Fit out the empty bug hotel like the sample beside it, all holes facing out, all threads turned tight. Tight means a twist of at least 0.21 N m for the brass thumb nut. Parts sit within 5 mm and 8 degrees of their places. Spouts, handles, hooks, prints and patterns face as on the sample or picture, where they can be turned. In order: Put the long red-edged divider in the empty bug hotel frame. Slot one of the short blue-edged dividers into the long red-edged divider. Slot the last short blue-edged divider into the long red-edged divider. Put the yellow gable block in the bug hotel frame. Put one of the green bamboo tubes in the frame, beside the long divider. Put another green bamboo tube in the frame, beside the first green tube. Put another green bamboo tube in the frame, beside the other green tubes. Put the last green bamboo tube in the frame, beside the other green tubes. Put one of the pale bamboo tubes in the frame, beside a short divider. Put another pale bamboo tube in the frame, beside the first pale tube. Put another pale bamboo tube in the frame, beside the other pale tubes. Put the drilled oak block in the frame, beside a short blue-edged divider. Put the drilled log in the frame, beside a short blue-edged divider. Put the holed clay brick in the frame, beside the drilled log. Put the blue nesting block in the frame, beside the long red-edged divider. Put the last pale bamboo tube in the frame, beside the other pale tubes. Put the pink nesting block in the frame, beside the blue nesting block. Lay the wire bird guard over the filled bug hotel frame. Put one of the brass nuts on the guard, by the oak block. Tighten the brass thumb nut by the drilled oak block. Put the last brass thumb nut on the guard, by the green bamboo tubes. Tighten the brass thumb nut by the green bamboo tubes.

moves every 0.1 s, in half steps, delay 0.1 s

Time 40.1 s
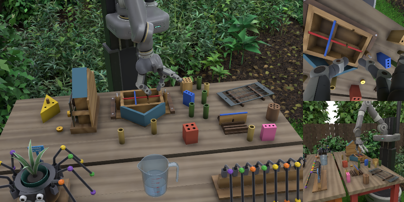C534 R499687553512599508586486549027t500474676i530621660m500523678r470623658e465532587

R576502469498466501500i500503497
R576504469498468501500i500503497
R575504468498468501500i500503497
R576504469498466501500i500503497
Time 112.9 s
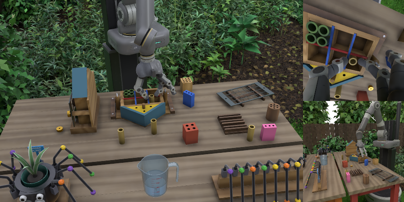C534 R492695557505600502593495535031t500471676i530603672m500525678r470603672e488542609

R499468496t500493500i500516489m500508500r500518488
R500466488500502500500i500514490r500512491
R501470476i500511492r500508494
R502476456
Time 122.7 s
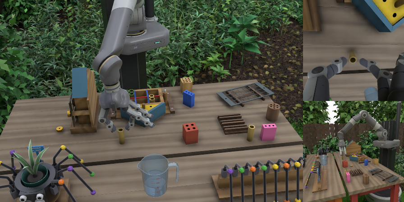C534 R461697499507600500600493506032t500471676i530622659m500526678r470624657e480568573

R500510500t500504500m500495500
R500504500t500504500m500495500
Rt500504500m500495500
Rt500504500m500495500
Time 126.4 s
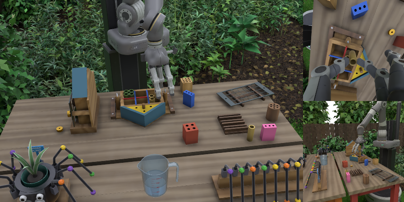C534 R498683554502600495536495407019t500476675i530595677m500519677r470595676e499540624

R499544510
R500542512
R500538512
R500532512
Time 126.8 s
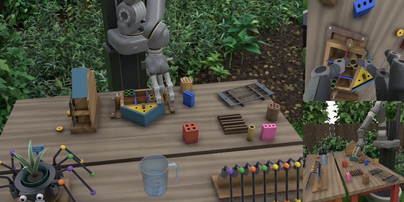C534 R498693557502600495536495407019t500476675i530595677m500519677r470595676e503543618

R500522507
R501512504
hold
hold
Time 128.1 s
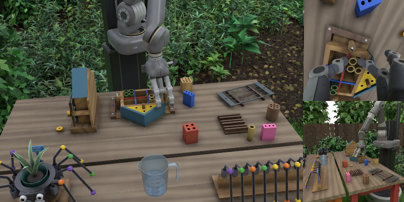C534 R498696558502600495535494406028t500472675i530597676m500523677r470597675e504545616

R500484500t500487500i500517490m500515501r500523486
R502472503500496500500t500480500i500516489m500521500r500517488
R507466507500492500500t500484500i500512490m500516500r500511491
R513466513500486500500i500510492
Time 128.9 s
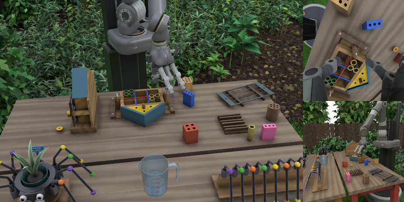C534 R507685566503600495562494422070t500453676i530624658m500545678r470625657e494538629

R552504550503446501500e496496519
R553508551500444500500e504498517
R556510552500442500500e505498511
R556512552502442499500e504500507
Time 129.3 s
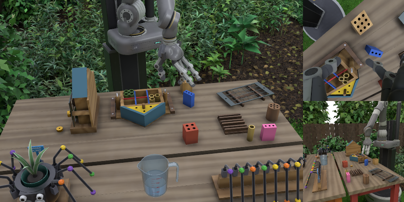C534 R519687577504600497590495456070t500452676i530625657m500545678r470624657e494537632

R553512551502442499500
R552510550500444500500
R550508546500450500500
R542508539502458499500
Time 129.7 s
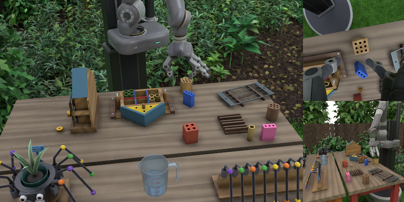C534 R530689589504600499600496498070t500452676i530625657m500545678r470624657e496538634

R531506530502468499500
R518504520502478499500
R508502509
R501500502500498500500
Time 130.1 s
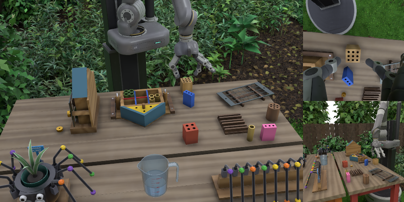C534 R535690593504600501599496516070t500452676i530625657m500545678r470624657e498538634

R500500500500500500500
hold
R500504500t500505500m500495500
R498518501
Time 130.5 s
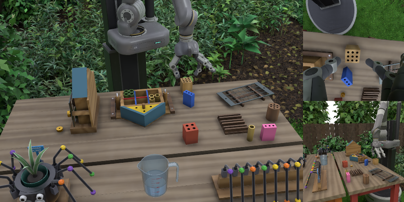C534 R535691593504600501599496516068t500453676i530625657m500545678r470624657e498538634

R497530502t500505500m500495500
R498530501t500505500m500495500
R500524500t500505500m500495500
R500518500t500505500m500495500
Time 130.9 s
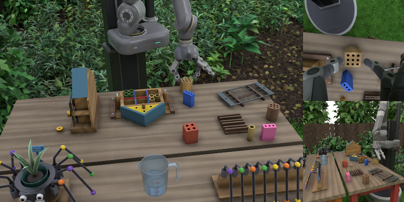C534 R535697594504600501599496516056t500459676i530625657m500538678r470624657e504541631

R500512500t500505500m500495500
R500506500t500505500m500495500
Rt500505500m500495500
R500500500t500501500m500499500
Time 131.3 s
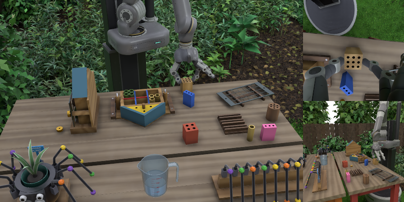C534 R535698594504600501599496516047t500463676i530625657m500534678r470624657e505542630

Rt500505499i500497502m500491498r500498502
Rt500510498i500493506m500484496r500494505
Rt500512497i500492506m500480494r500493506
R497496499t500512497i500492506r500492506
R496484498t500514496i500492506m500480494r500492506
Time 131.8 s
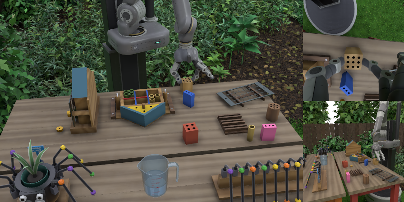C534 R535698594504600501599496516045t500464676i530616663m500532678r470617663e505541630

R491470494i500492505r500492506
R481462489500502500500i500492505r500492505
R465458480t500513497i500492505r500492505
R445454467500502500500i500492505r500493504
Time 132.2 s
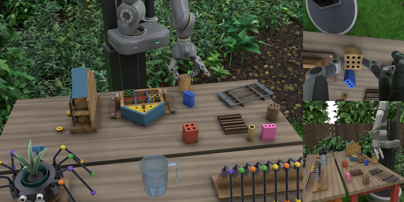C534 R530690591505600501599495515044t500465676i530607670m500532678r470607670e496538633

R428452456i500492504r500492504
R422450453501504502500i500492504
R422450453i500493503r500494503
R420450452r500494503
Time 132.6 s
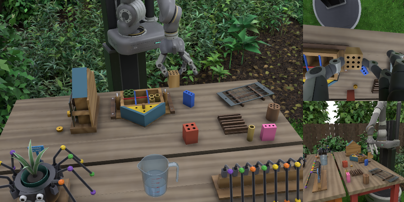C534 R514679581505600501599495513044t500465676i530597675m500532678r470599674e480534636

R424454454501504502500
R435470459
R449488466499502503500
R463506476
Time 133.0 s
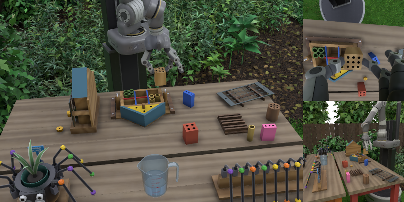C534 R499672572505600501599495511044t500465676i530595676m500532678r470595676e473533637

R472518483
R478526485498502501500
R483524489
R492514496
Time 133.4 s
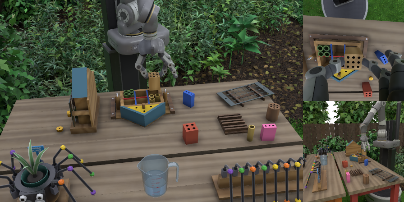C534 R494677569505600501599495510044t500465676i530595676m500532678r470595676e478534633

hold
hold
hold
R498502501
R498504501
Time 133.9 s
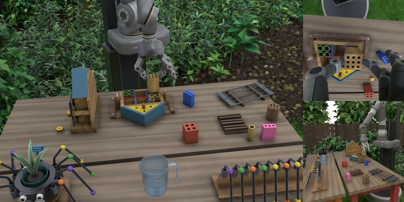C534 R494678569504600500599496510044t500465676i530595676m500532678r470595676e478534632

R498508501
R500510500e516502495
R500510500e516502495
R500510500e513502494
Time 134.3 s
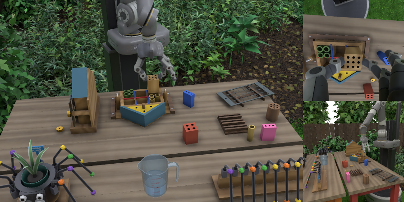C534 R494680569504600500599496510044t500465676i530595676m500532678r470595676e481535631

R498510501
R500510500
R500510500
R500510500
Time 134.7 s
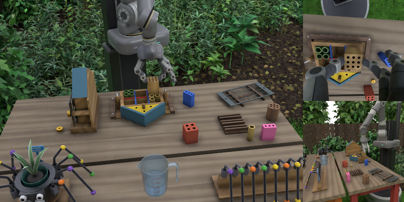C534 R494682569504600500599496510044t500465676i530595676m500532678r470595676e484536629

R500510500
R500510500
R500510500
R500510500
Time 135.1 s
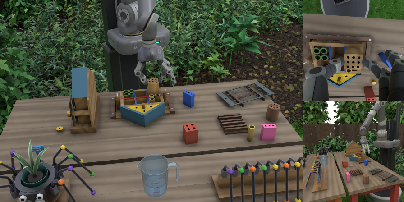C534 R494685569504600500599496510044t500465676i530595676m500532678r470595676e486536627

R500510500
R500510500
R500510500
R500510500
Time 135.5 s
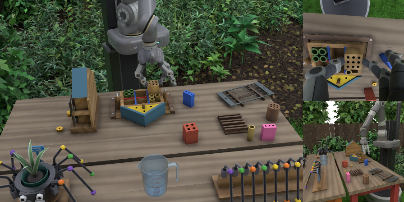C534 R494687569504600500599496510044t500465676i530595676m500532678r470595676e488537625

R500510500
R500510500
R500510500
R500510500
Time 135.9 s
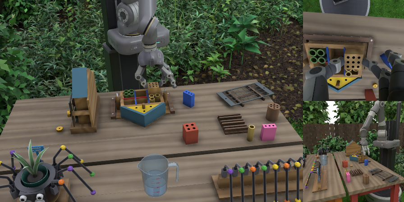C534 R494690569504600501599496510044t500465676i530595676m500532678r470595676e490538623

R500510500
R500510500
R500510500
R500510500
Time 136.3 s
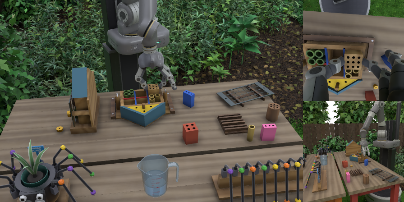C534 R494692569504600501599496510044t500465676i530595676m500532678r470595676e491539620

R498510501
R498510501
R500510500
R500508500
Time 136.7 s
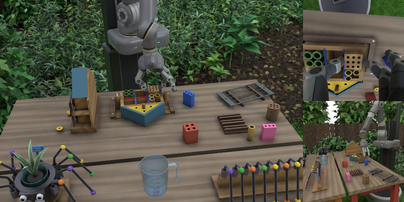C534 R494695569504600501599496510044t500465676i530595676m500532678r470595676e492540618

hold
hold
R500496500t500512497m500482495
R500494500t500505499m500492498
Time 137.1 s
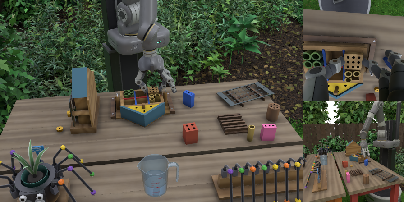C534 R494696569504600500599496510044t500465676i530595676m500532678r470595676e492540618

R500478500t500499500m500501500
R500458500t500498500m500501500
R500436500t500497500m500502500
R500424500t500496500m500503500
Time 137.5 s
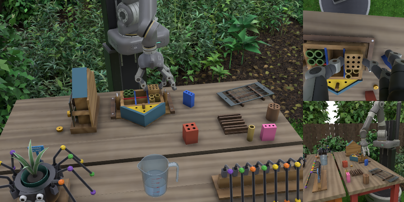C534 R494689569505600500599495510048t500463676i530595676m500534678r470595676e486537626

R500436500i500511495m500505500r500511494
R499456498i500516491r500517491
R499478498i500520488r500520488
R500494500t500499500i500518488r500516489
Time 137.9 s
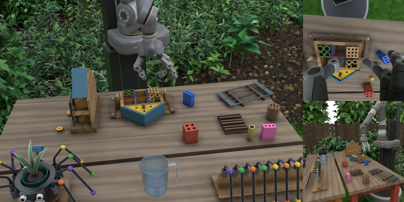C534 R494676569505600500599495511056t500460676i530607670m500538678r470608670e477534634

Ri500513490r500513490
Ri500508494
Rr500505496
Ri500502498r500502498 B500500504
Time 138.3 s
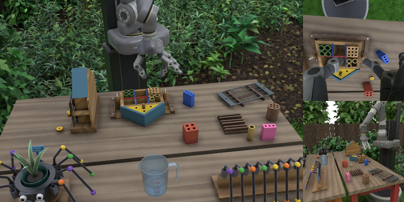C534 R494676569504600500599496510057t500459676i530624658m500539678r470623659e477534634

B500500512
Ri500501499r500501499 B500500521
Ri500505496r500503497 B500500530
R501498502500498500500i500505496 B500500538
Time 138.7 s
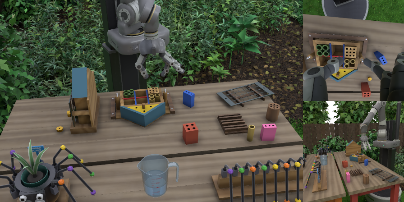C534 R498676571504600501599496515057t500459676i530621660m500539678r470622659e478534635

Ri500502498 B500500545
B500500551
Ri500501499 B500500557
B500500563
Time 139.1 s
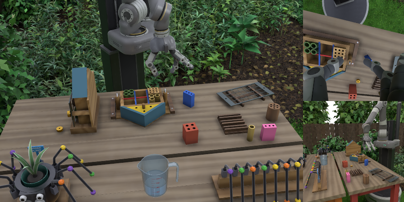C534 R511676577504600501595496530057t500459676i530623659m500539678r470622659e482534638

B500500568
B500500573
B500500576
R501500502 B500500578
